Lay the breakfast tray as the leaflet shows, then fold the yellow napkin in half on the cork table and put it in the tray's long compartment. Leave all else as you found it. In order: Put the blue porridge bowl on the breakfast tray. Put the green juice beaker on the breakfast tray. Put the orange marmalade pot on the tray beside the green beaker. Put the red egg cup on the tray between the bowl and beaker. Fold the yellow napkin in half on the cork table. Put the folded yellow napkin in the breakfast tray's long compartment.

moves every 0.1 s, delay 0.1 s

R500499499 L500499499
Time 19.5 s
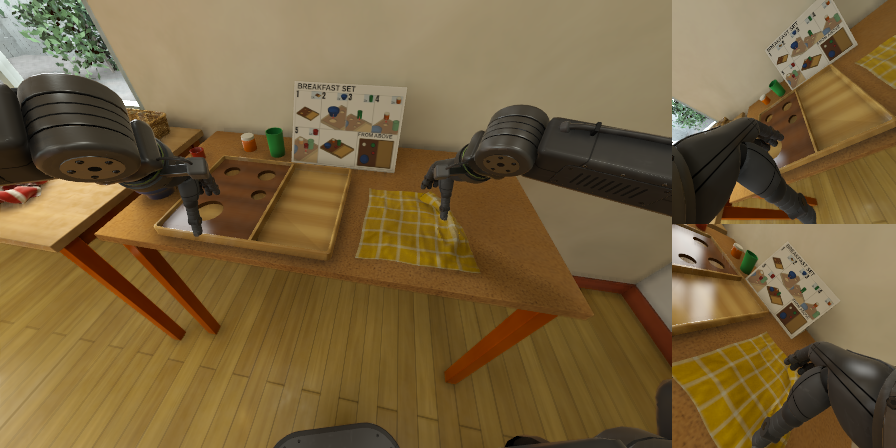C546 R550578349500600500489500599081t513490603i518589604m503590605r489590602l476588586e614535281 L444563326500600500511500401081t513510603i518411604m503410605r489410602l476412586e385511257

B503501500
B511504501
B522509503
L498502502 B533513505
B542517506
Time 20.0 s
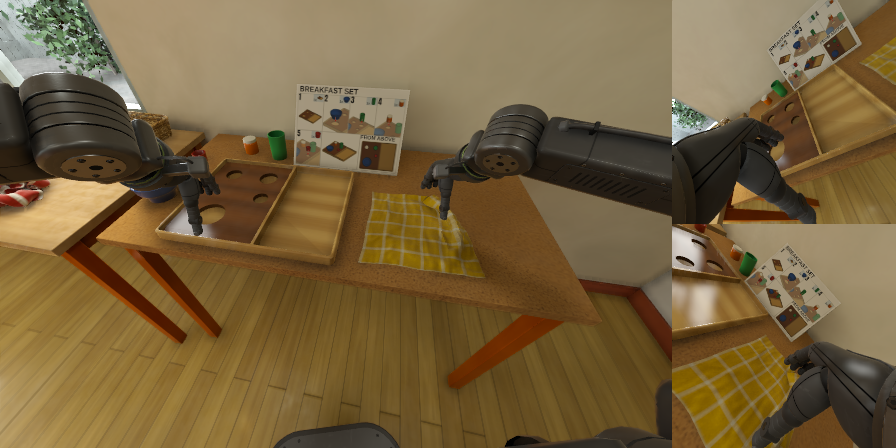C546 R550577350500600500489500599081t513490603i518589604m503590605r489590602l476588586e613535282 L444563327500600500511500401081t513510603i518411604m503410605r489410602l476412586e385511259

B550520507
B555522507
B558523507
B559523508
B557522508
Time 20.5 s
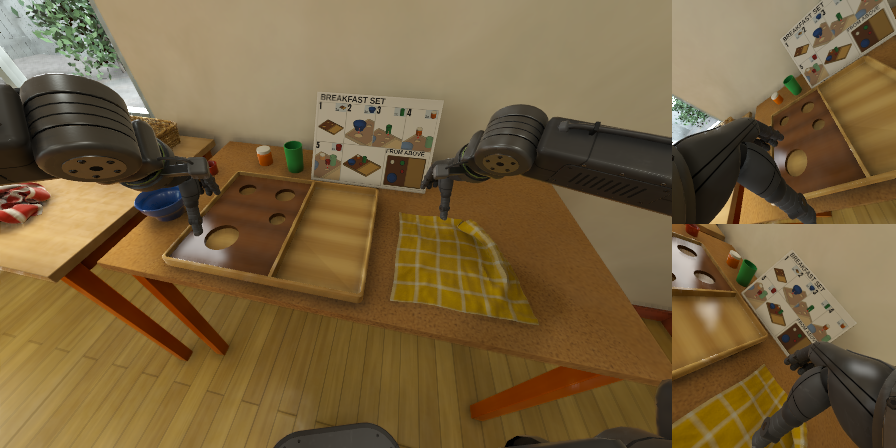C546 R550578350500600500489500599081t513490603i518589604m503590605r489590602l476588586e614535281 L444563326500600500511500401081t513510603i518411604m503410605r489410602l476412586e385511257

B552520507
B546518506
B538515505
B528511504
B517507502
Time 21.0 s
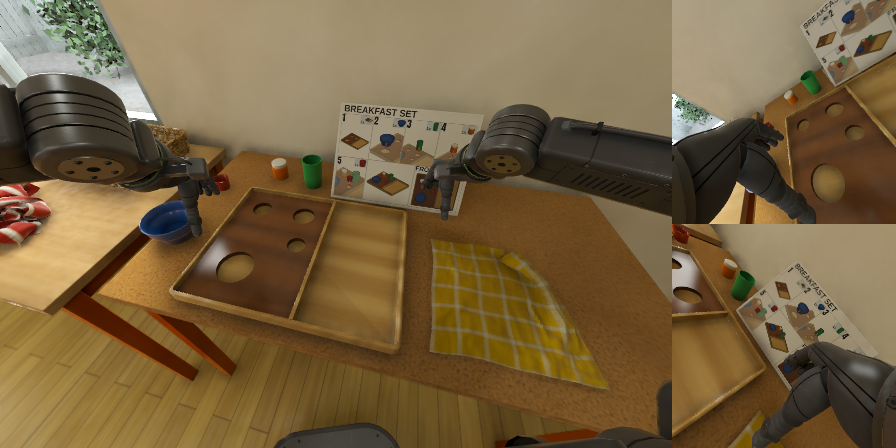C546 R550578349500600500489500599081t513490603i518589604m503590605r489590602l476588586e615535280 L444563325501600500511500401081t513510603i518411604m503410605r489410602l476412586e386511256

hold
hold
hold
hold
hold
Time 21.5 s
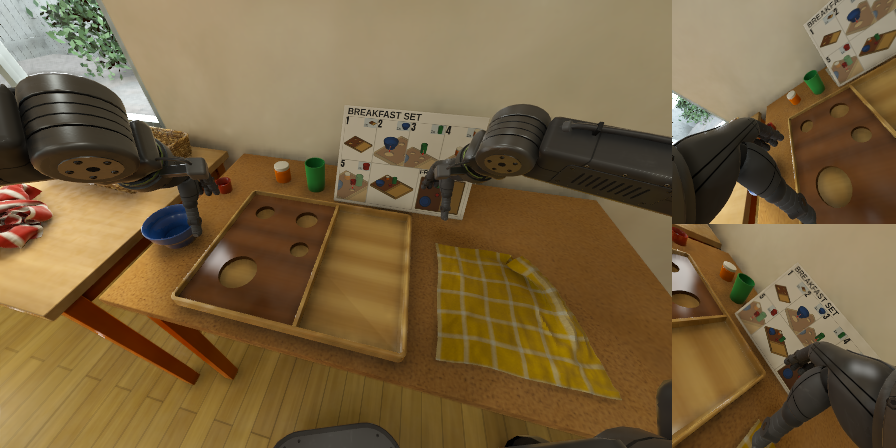C546 R550577350500600500489500599081t513490603i518589604m503590605r489590602l476588586e614535281 L444563326500600500511500401081t513510603i518411604m503410605r489410602l476412586e385511258

hold
hold
R500499498
hold
hold
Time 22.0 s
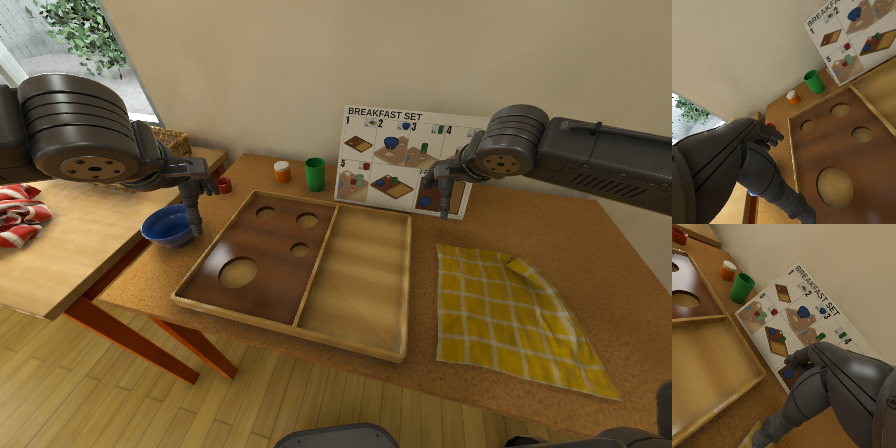C546 R550578350500600500489500599081t513490603i518589604m503590605r489590602l476588586e614535281 L444563326500600500511500401081t513510603i518411604m503410605r489410602l476412586e385511257

L485509502505501500500t500499500i500501500m500501500r500501500l500501500
L469519505510502501500t500494501i500506501m500507500r500507500l500505503
L452529508516502501500t500489501i500511501m500512500r500512500l500508504e465553472
L443534510519503501500t500485501i500514501m500512500r500512500e463568464
L439537511520503501500t500487500i500512500m500512500r500512500l500508503e467574457
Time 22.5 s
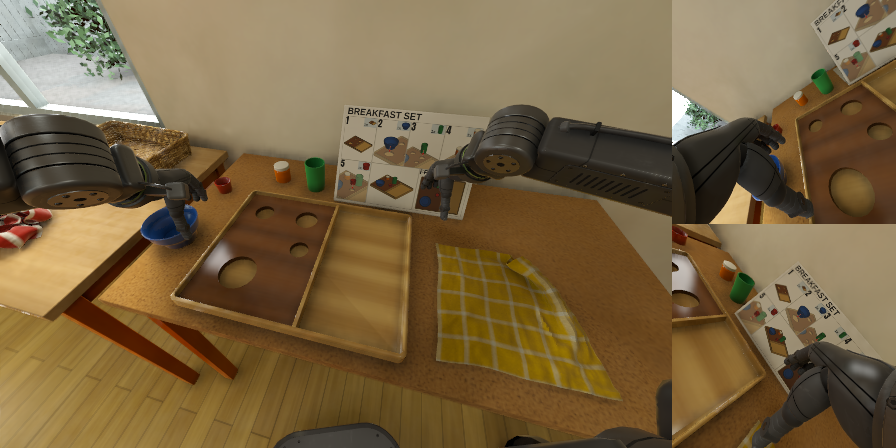C546 R550578349500600500489500599081t513490603i518589604m503590605r489590602l476588586e614535281 L432571329500599514508514401065t513500605i518422606m503421605r490421602l476419589e376525250

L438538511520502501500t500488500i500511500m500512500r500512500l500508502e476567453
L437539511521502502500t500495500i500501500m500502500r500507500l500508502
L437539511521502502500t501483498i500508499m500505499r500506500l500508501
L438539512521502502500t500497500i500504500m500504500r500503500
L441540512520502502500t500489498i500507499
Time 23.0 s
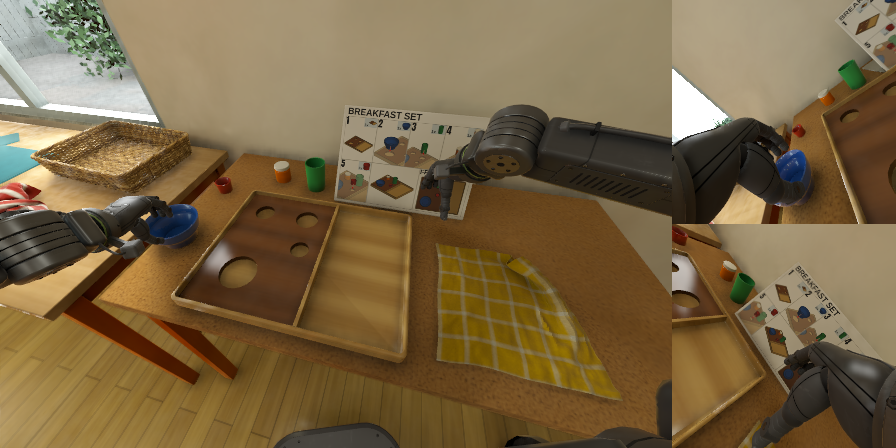C546 R550578350500600500489500599081t513490603i518589604m503590605r489590602l476588586e614535281 L406586335499591542505542409036t513482604i518435605m503432605r490433602l477431592e369547231

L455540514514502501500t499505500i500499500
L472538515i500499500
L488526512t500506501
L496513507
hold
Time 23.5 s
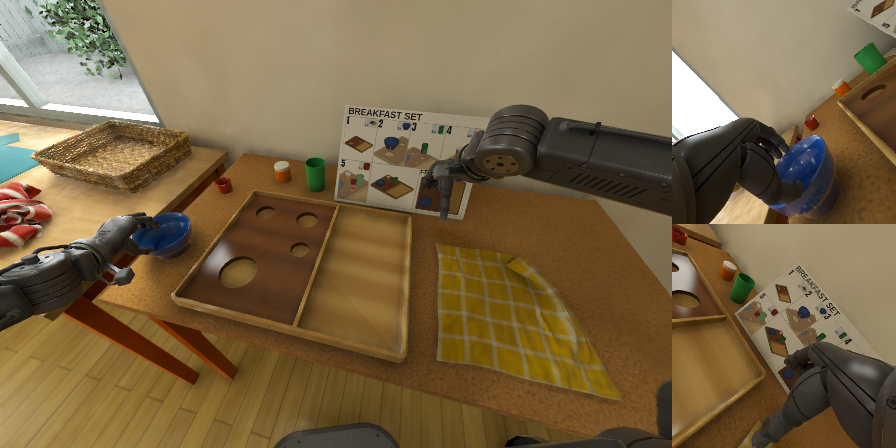C546 R550578350500600500489500599081t513490603i518589604m503590605r489590602l476588586e614535281 L394600341499585553502553415040t513487604i518435605m503434605r490434602l477432592e369549232

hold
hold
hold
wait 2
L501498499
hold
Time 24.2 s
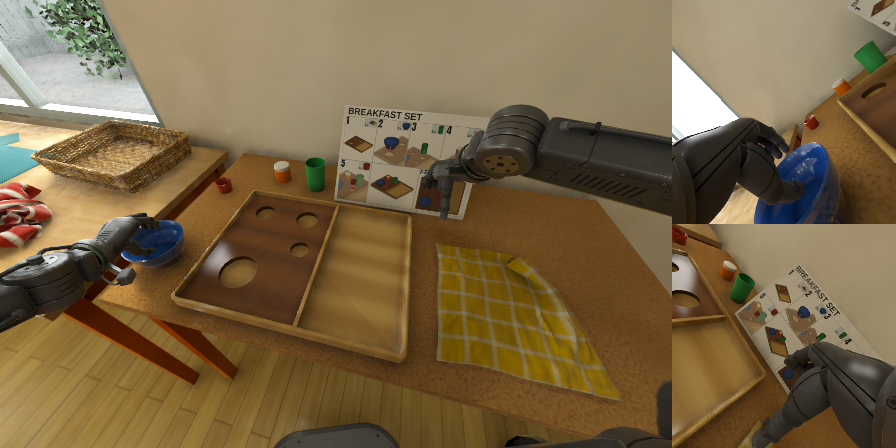C546 R550578350500600500489500599081t513490603i518589604m503590605r489590602l476588586e614535281 L394600341499585553502553415040t513487604i518435605m503434605r490434602l477432592e369549232

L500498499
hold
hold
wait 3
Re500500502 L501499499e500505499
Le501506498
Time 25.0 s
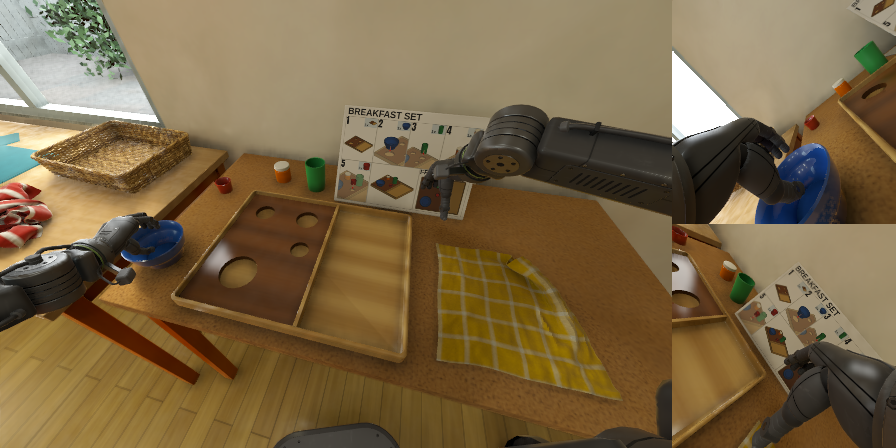C546 R550578350500600500489500599081t513490603i518589604m503590605r489590602l476588586e614535281 L394599341499585553502553415040t513487604i518435605m503434605r490434602l477432592e369550232

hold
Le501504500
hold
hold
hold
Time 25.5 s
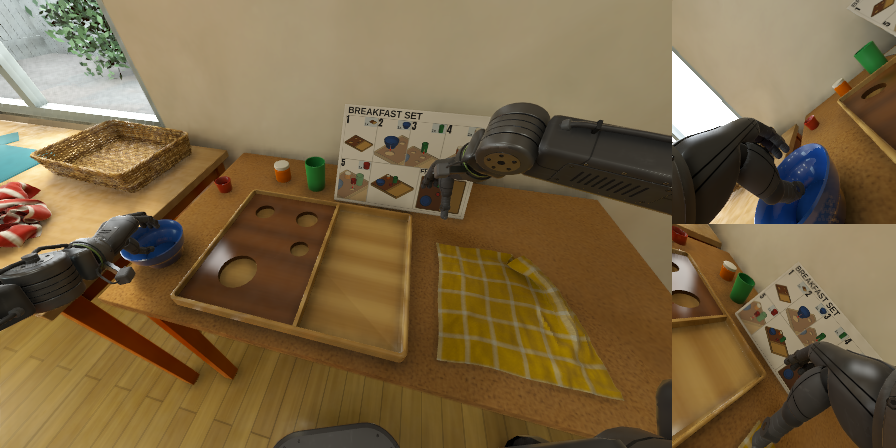C546 R550577350500600500489500599081t513490603i518589604m503590605r489590602l476588586e614535281 L394599341499585553502553415040t513487604i518435605m503434605r490434602l477432592e369551231

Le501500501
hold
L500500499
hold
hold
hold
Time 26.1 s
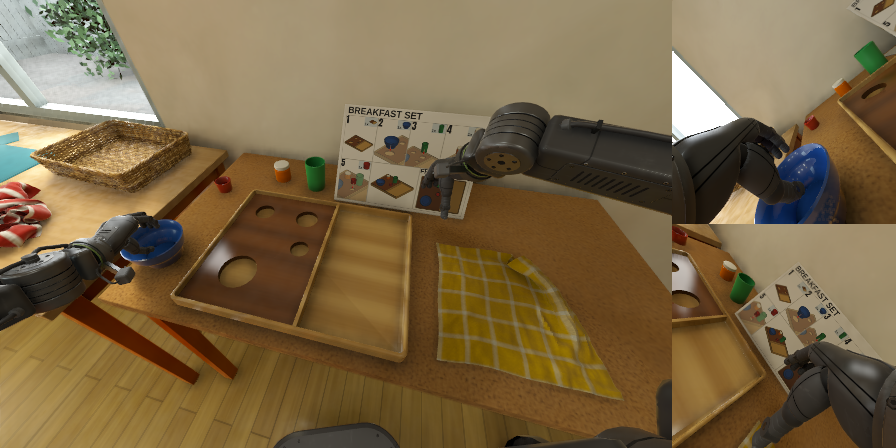C546 R550577350500600500489500599081t513490603i518589604m503590605r489590602l476588586e614535281 L394599341499585553503553415040t513487604i518435605m503434605r490434602l477432592e369551231

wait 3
L496494495500505500500e500499493
L492490492500510500500e500497487
L485489491500515500500e500496485
L480491493500518500500e500497488
L475493496501520500500e500498492
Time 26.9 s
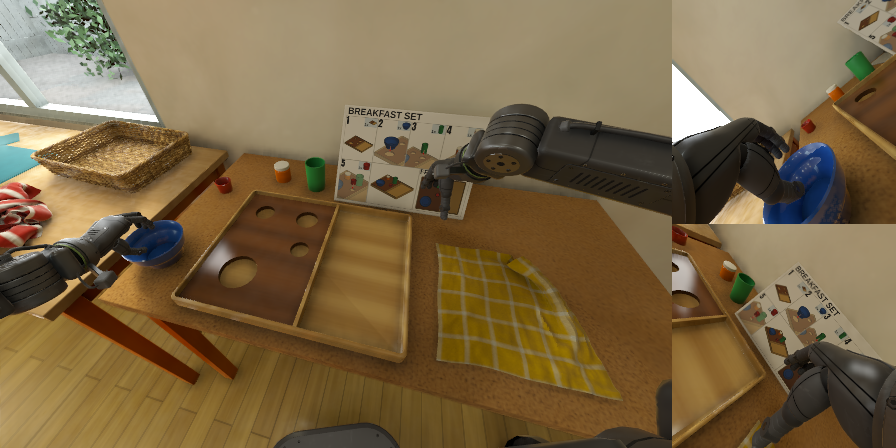C546 R550578350500600500489500599081t513490603i518589604m503590605r489590602l476588586e614535281 L390597339506586551491551415040t513487604i518435605m503434605r490434602l477432592e369551227

L472492499502522500500e500500501
L470490498504525499500
L467486497505530498500
L468481494508536496500
L472475491513539494500
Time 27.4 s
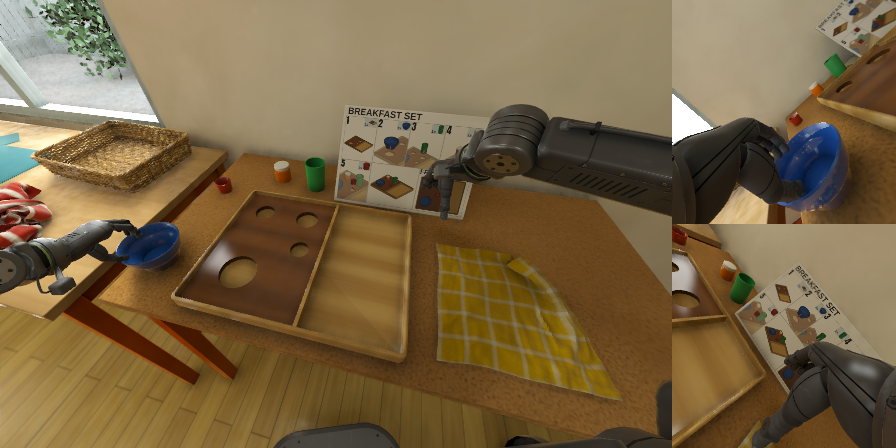C546 R550578350500600500489500599081t513490603i518589604m503590605r489590602l476588586e614535281 L380601335514591539472541413039t513486604i518435605m503434605r490434602l477432592e369550228

L478474488515536494500
L486486482510529496500
L495503482504521498500
L503515488501513499500
L505518494
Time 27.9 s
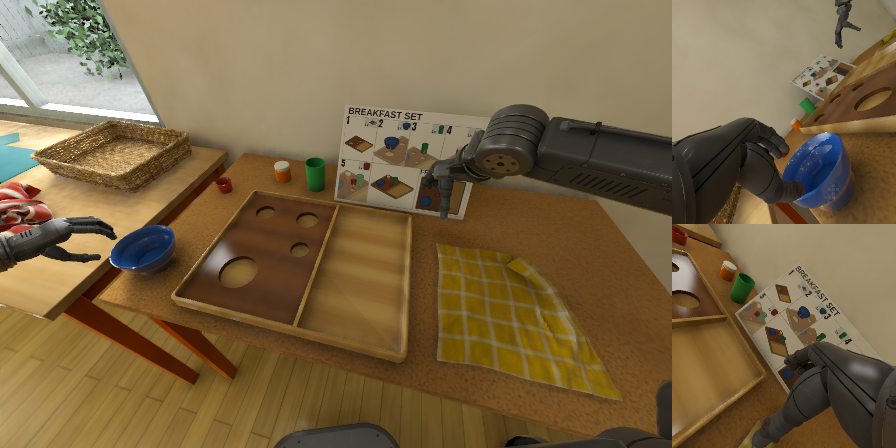C546 R550577350500600500489500599081t513490603i518589604m503590605r489590602l476588586e615535281 L375596330535585540444553437040t513486604i518435605m503434605r490434602l477432592e370554233

L504513498
L503505499500501500500
hold
L501499499
hold
hold
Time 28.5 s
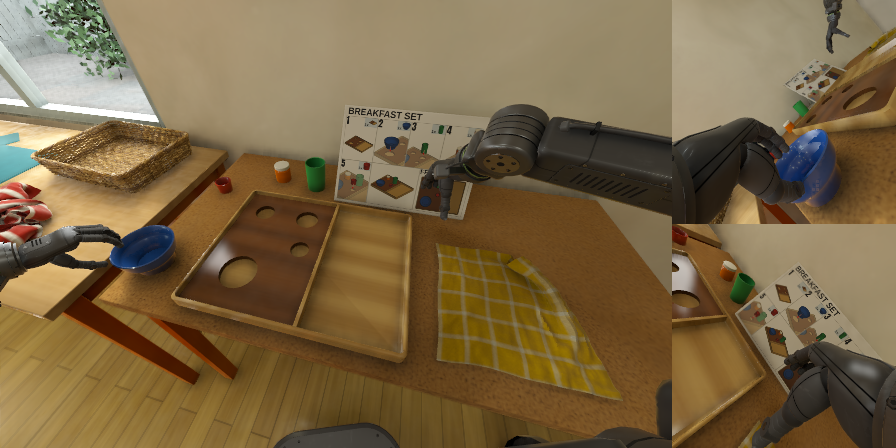C546 R550577350500600500489500599081t513490603i518589604m503590605r489590602l476588586e615535281 L376600330536585539442553438040t513486604i518435605m503434605r490434602l477432592e370556234

hold
hold
hold
hold
L502499499
L503499499
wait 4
L496504494
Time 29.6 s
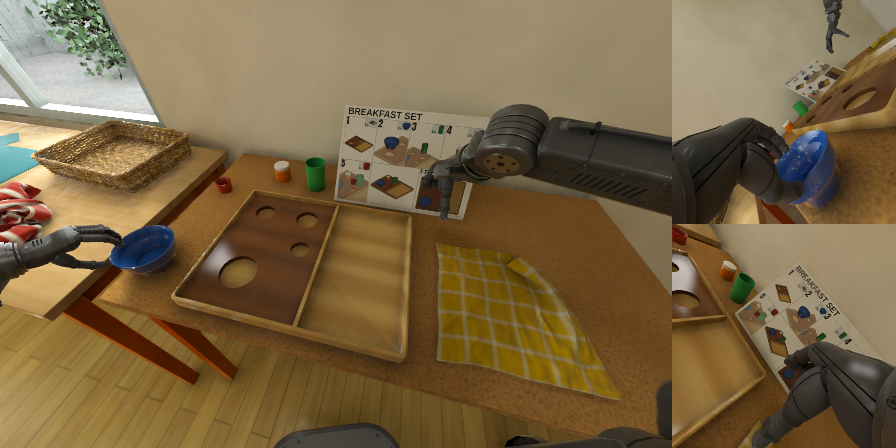C546 R550577350500600500489500599081t513490603i518589604m503590605r489590602l476588586e615535281 L377600330536585539442553438040t513486604i518435605m503434605r490434602l477432592e370556233

L492508489
L492508488
hold
hold
hold
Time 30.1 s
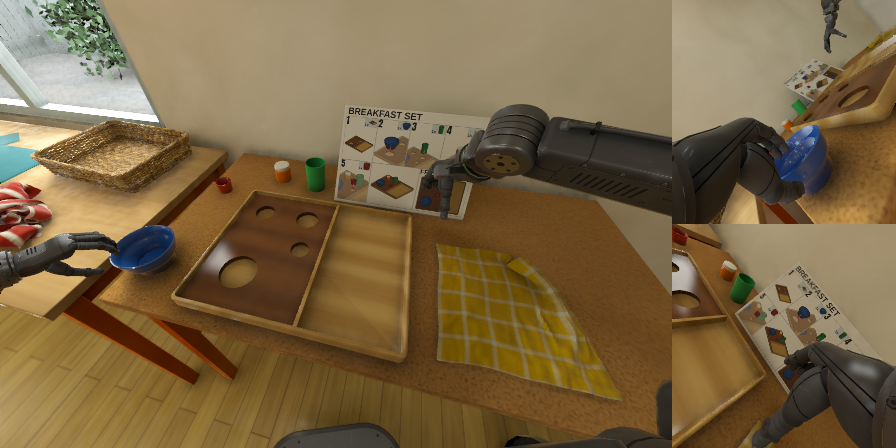C546 R550577350500600500489500599081t513490603i518589604m503590605r489590602l476588586e615535281 L375602327536585539442553438040t513486604i518435605m503434605r490434602l477432592e370557232

hold
hold
hold
L500499499
L499500499
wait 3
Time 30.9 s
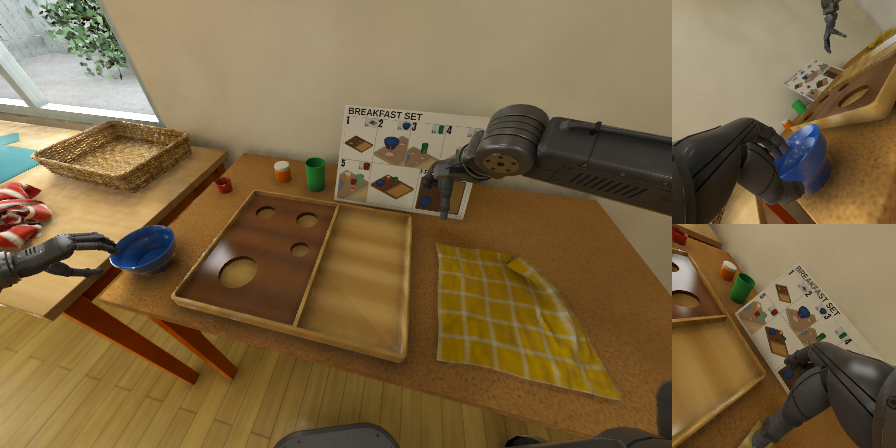C546 R550577350500600500489500599081t513490603i518589604m503590605r489590602l476588586e615535281 L374602327536585539442553438040t513486604i518435605m503434605r490434602l477432592e370557232

L503505502t500497500i500503500m500503500r500503500l500502500
L506511505t500495500i500505500m500505500r500505500l500504500
L509517508t500495500m500505500r500505500
L510519509t500495500i500505500m500505500r500505500l500504500e504520508
L509517507t500496500i500505500m500505500r500505500l500504500
L507514505t500496500m500505500r500505500l500504500
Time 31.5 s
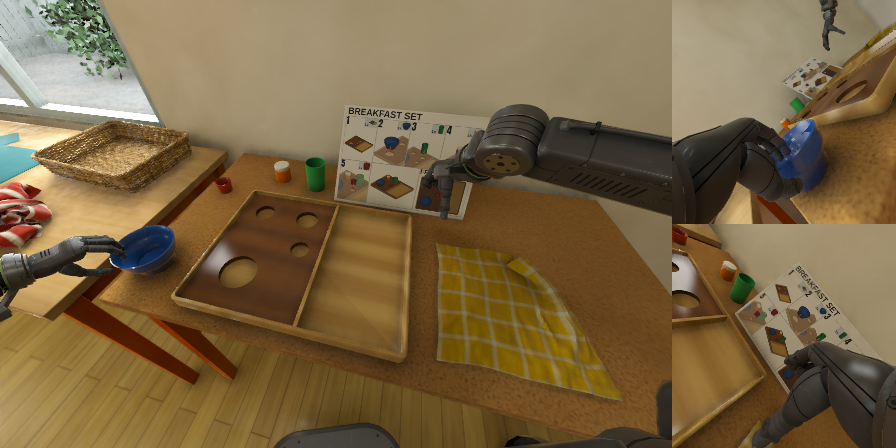C546 R550578350500600500489500599081t513490603i518589604m503590605r489590602l476588586e615535281 L377608330536585539442553438028t513481605i518441605m503441605r490440602l477437592e371562235

Lt500496500i500505500m500505500r500505500l500505500
L502503501t500496500i500504500m500505500r500505500l500505500
Lt500496500i500505500m500505500r500505500l500505500
Lt499496500i500505500m500505500r500505500l500506500
Lt499495500i500505500m500505500r500505500l500506500
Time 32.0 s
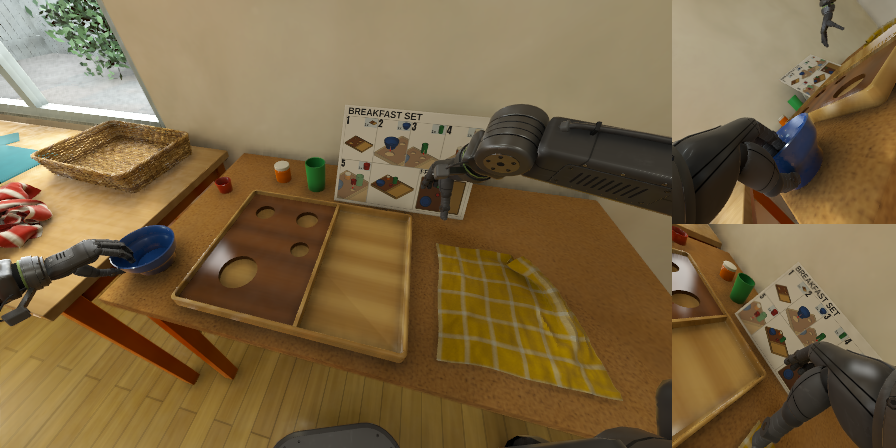C546 R550577350500600500489500599081t513490603i518589604m503590605r489590602l476588586e615535281 L378611331536585539442553438015t513475605i518448605m503448605r490448602l476444592e371564235

Lt500499500i500505500m500505500r500505500
Li500505500m500505500r500506500l501500500
Lt500501500i500505500m500505500r500506500
Li500505500m500505500
Lt501484495i499507497m500503498l500502499
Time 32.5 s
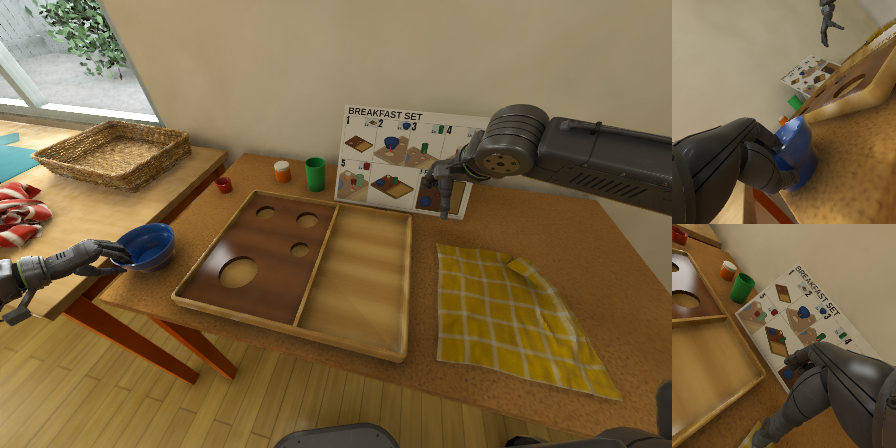C546 R550577350500600500489500599081t513490603i518589604m503590605r489590602l476588586e615535281 L378611331536585539442553438006t513474605i518455606m503456606r490457603l477448592e371564235

L501491499t500493500i500503500m500502500l500506500
L501476499t500494498i500504498m500502499r500503500l500507500e499496494
L506462499t502482493i499513495m500506498r501504498l500510500e497489491
L516455499t504468482i498521490m501508495r501505498l500502499e496483488
L532459499t504464479i499521489m501508495r501505498l501502499
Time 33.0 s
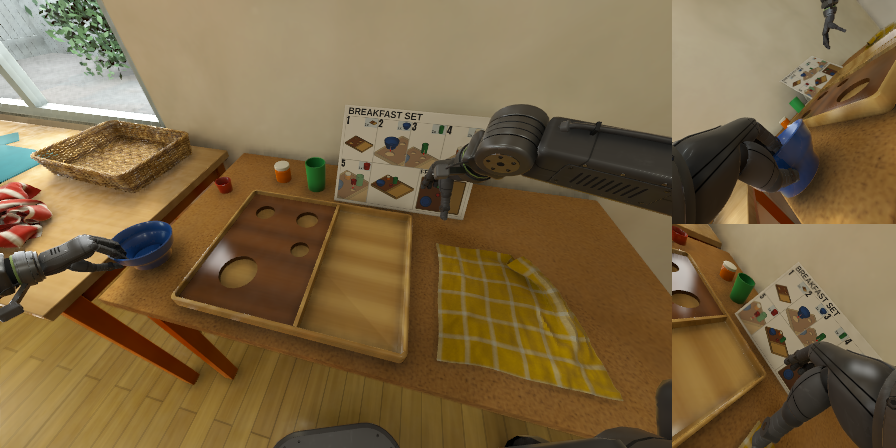C546 R550578350500600500489500599081t513490603i518589604m503590605r489590602l476588586e615535281 L379603331536585539442553438000t514471605i516457605m503461604r490460602l476456592e371561233

L547469500500500500500t504464479i499522488r500503499l501501500
L558481499l501500500
L564488499t503465479m501507496r501503498
L566492497i498521489l500501500
L566493494l499500500
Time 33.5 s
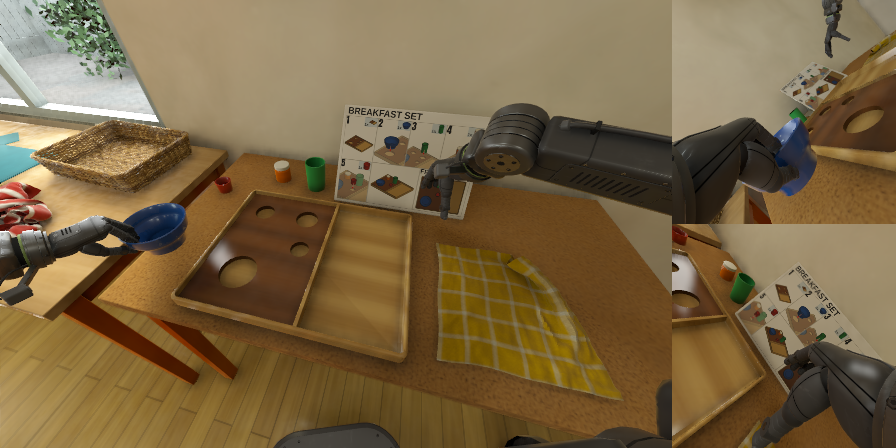C546 R550577350500600500489500599081t513490603i518589604m503590605r489590602l476588586e614535281 L399593331535585538442552437000t515471604i518458605m503462604r490461601l478455592e370554229

L565493489t502465480m502506497r500502499l500502499
L563494482
L559500477
L554509473
L543519477
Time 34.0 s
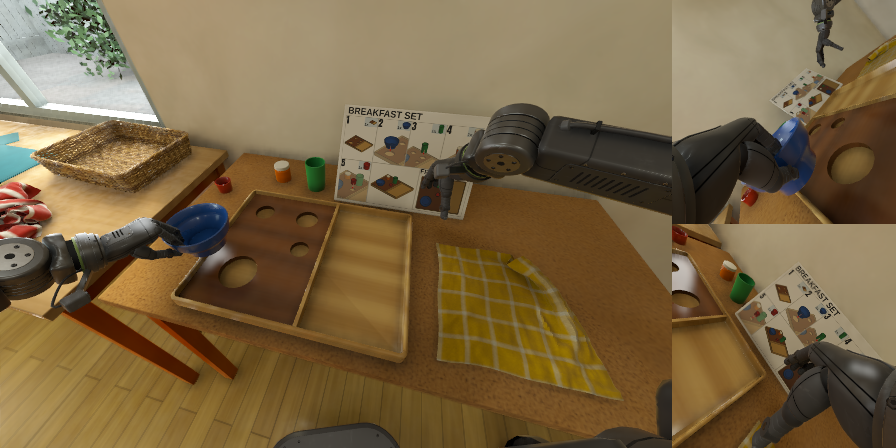C546 R550577350500600500489500599081t513490603i518589604m503590605r489590602l476588586e614535281 L424592326535585539442552437000t514471604i517458605m503462604r490461601l478457591e369551228

L527527484
L513526492
L504518497t501465480r501503498l499500500
hold
hold
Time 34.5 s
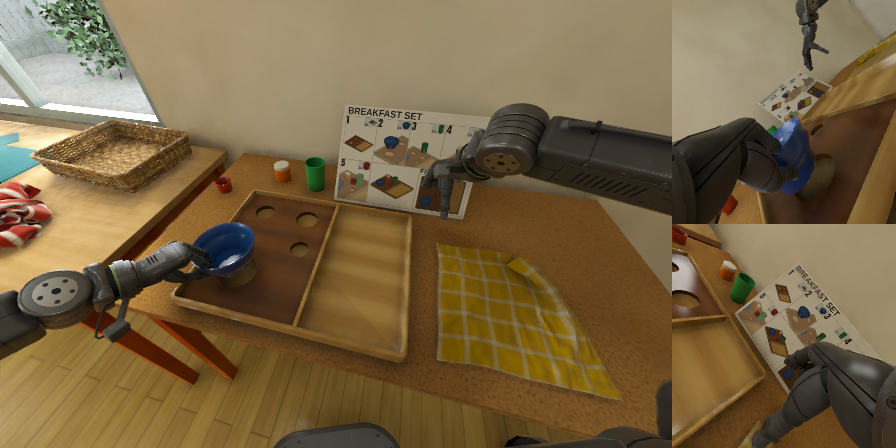C546 R550577350500600500489500599081t513490603i518589604m503590605r489590602l476588586e614535281 L433601321536585539442553438000t514471604i517458605m503462604r490462601l477456591e370555228

hold
Lt500465480r500502499l501501500
L501499498
L502500497501500501500
L503501495
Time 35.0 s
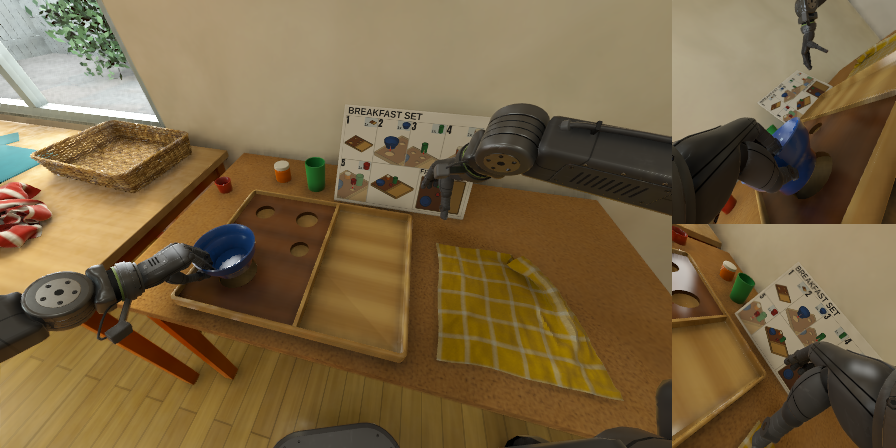C546 R550577350500600500489500599081t513490603i518589604m503590605r489590602l476588586e614535281 L433602321536585539442553438000t514471604i517458605m503462604r490461601l478456592e370555228

L504501495501500502500
L505502494501500502500
L505502494501500503500
L505502494
L505502494501500502500
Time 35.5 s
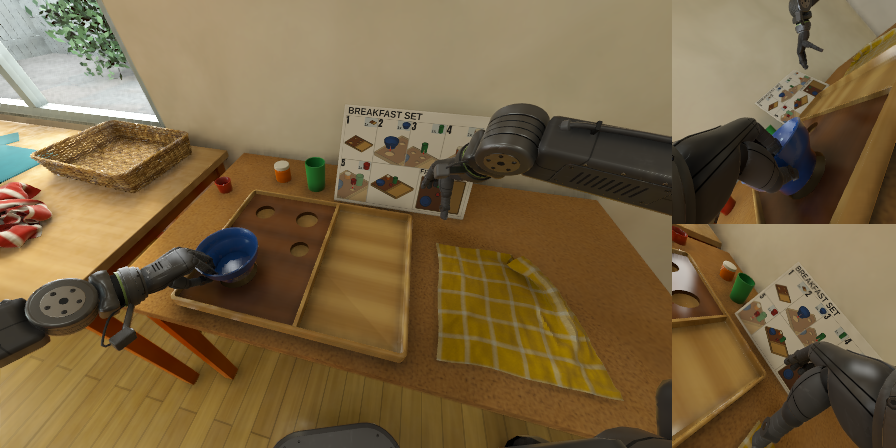C546 R550577350500600500489500599081t513490603i518589604m503590605r489590602l476588586e614535281 L435603319533586540440551438000t514471604i517458605m503462604r490461601l478456592e370554228

L504503495
L503504497
L501505498
L501506499
L500507499
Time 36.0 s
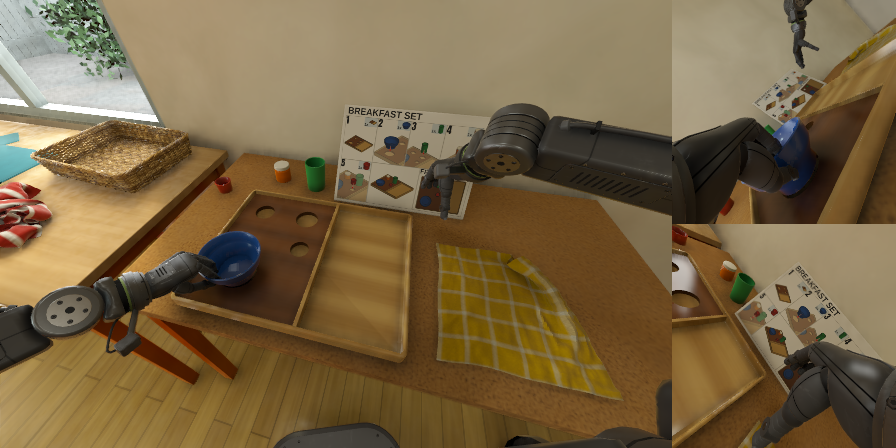C546 R550577350500600500489500599081t513490603i518589604m503590605r489590602l476588586e614535281 L436605318532586540440551439000t514471604i517458605m503462604r490461601l478456592e370555228

L501507499t499465480r500503498l500501500
L500507499
L500506499
L500506499
L500504499
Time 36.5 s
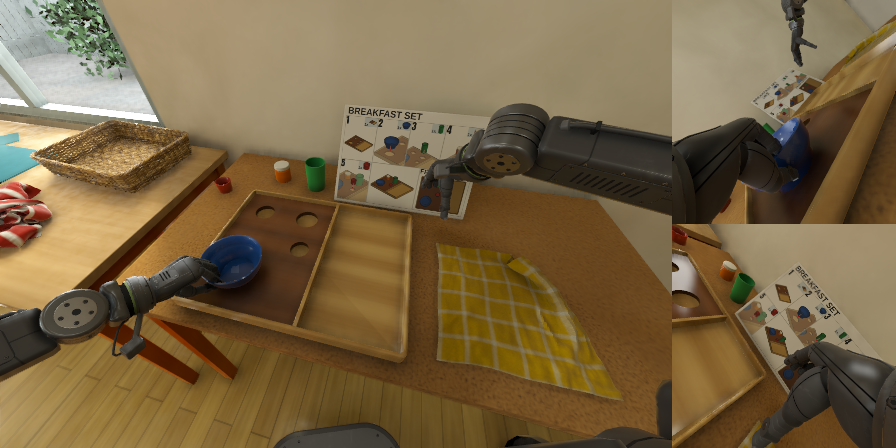C546 R550577350500600500489500599081t513490603i518589604m503590605r489590602l476588586e614535281 L436608318532586540440551439000t513471604i517458605m503462604r489461601l477456592e370557228

hold
hold
hold
Lt500470485i499518491m501506497
L501500499t498486495i500508497m500502499r501501499
Lt500501500i500499500m499500500r500499500l500499500
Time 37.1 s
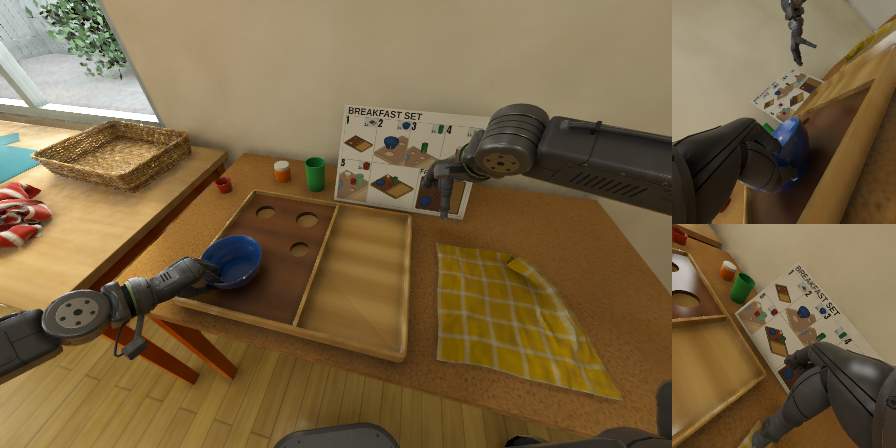C546 R550577350500600500489500599081t513490603i518589604m503590605r489590602l476588586e614535281 L436609318532586540440551439000t513471604i517458605m504461604r489461601l478456592e370557228

Lm499499500
Lt500501500i500498500m500498500r499498500l500498500
L500501499t499501500i500498500m500497500r500497500l500497500
Lt499504500i500495500m500495500r500494500l500495500
Lt499508500i500489499m500489500r499486501l499489500
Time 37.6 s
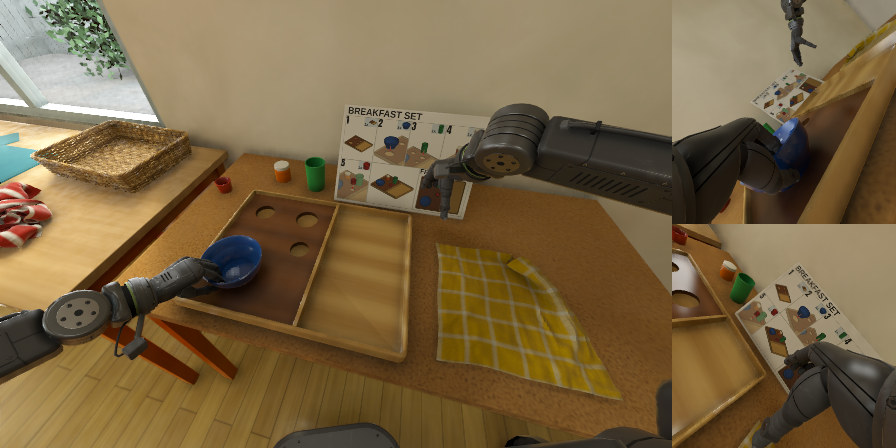C546 R550577350500600500489500599081t513490603i518589604m503590605r489590602l476588586e614535281 L436609318532586540440551439004t514473605i517454606m503458604r489458601l478454592e370558228

Lt499512500i500482499m500486501r500483501l499488500
L500499499t500507500i500488500m500487501l500491500
Lt500502500m500490501r501492500l500492500
hold
Li500501500
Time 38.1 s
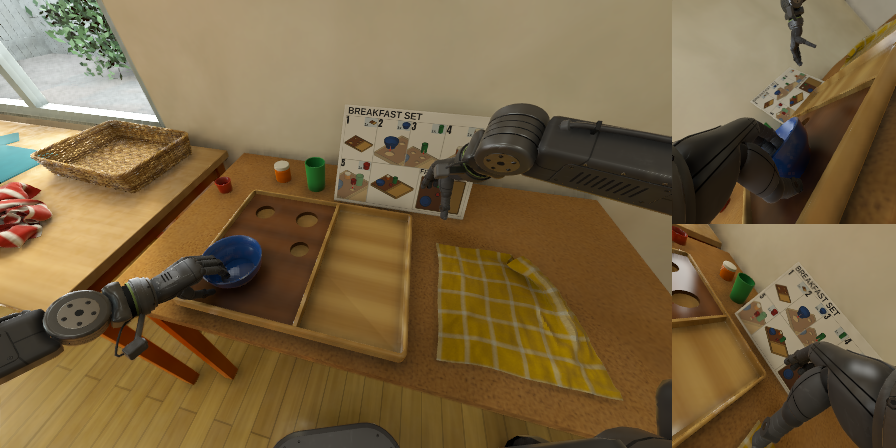C546 R550577350500600500489500599081t513490603i518589604m503590605r489590602l476588586e614535281 L436609318532586540440551439031t513483605i517439605m503441605r489440602l477439592e370558228

hold
hold
Le501506498
Le501508496
Le502513494
Le503517493
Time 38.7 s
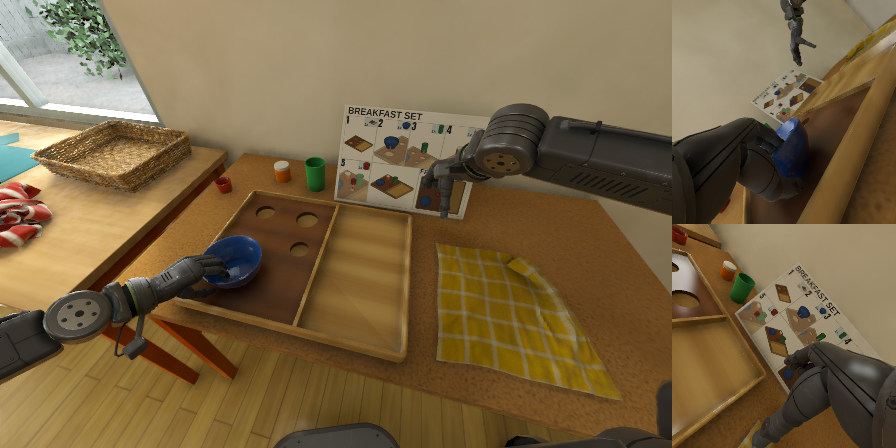C546 R550577350500600500489500599081t513490603i518589604m503590605r489590602l476588586e614535281 L436609318532586540440551439030t513482605i517439605m503439606r490439602l477437592e370560228

Le505523491
Le507529488
L495491495499499501500t500505500i500495500m500494500r500495500l500495500e505517485
L490479489499498501500t500511500i500489500m500489500r500489500l500489500e500494482
L487469488496494502500t500516500i500484500m500485500r500485501l500485498
